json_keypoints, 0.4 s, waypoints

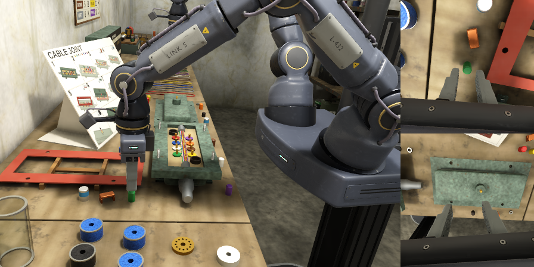R 390 -435 220, 0 0 -100, 0 -100 0, 46. L 567 107 51, 0 0 -100, 0 -100 0, 26. Base. Camera 601 729 427, -25 -89 -38, -97 24 9
{"right": {"points": [390.1, -435.8, 340.1, 390.0, -402.2, 220.2, 390.1, -468.3, 220.0]}, "left": {"points": [567.4, 107.1, 170.9, 567.2, 84.4, 50.9, 567.4, 130.3, 51.0]}, "base": [0.0, 0.0, 0.000]}

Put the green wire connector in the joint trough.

{"right": {"points": [389.6, -435.4, 338.0, 389.6, -402.3, 218.0, 389.7, -468.4, 217.9]}, "left": {"points": [566.6, 107.3, 139.2, 566.7, 84.5, 19.2, 566.8, 130.4, 19.3]}, "base": [0.0, 0.1, 0.000]}
